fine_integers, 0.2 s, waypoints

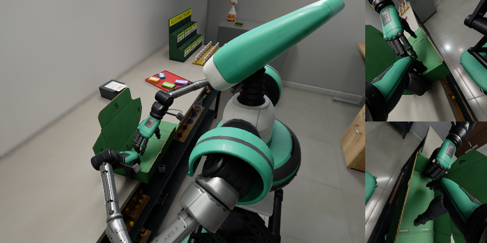R 404 -24 910, 11 -6 -99, 24 97 -3, 96, tips 15 -12 123, 21 105 124, 4 106 126, -12 106 122, -28 104 102. L 402 123 882, -1 0 -100, -7 100 0, 21, tips 15 -31 123, 21 -67 125, 4 -67 125, -13 -67 121, -28 -67 109. Base. Camera 27 545 1594, 28 -72 -63, -92 -39 3
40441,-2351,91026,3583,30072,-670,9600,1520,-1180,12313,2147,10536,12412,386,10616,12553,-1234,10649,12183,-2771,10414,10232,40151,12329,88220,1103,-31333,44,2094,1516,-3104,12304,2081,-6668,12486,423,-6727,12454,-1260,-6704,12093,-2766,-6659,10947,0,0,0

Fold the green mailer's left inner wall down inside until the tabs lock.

40690,-2318,89792,3528,30044,-587,9600,1523,-1195,12338,2142,10551,12407,391,10630,12551,-1230,10662,12179,-2762,10431,10245,40111,12462,88285,1104,-31323,37,514,1716,-5004,11704,2081,-5368,12086,429,-6055,12340,-1257,-6581,12049,-2759,-6543,10945,0,7,2
